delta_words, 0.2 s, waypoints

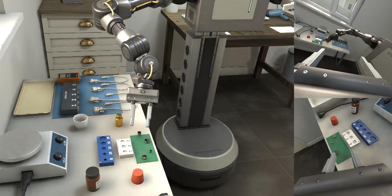R 6 583 784, -7 72 -69, -99 0 10, 44. L 536 237 1002, -97 26 2, -4 -23 97, 110. Camera 643, 3 52 85, 100 -5 0

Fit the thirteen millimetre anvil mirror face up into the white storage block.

R down 5 away 1 close 12 L right 0
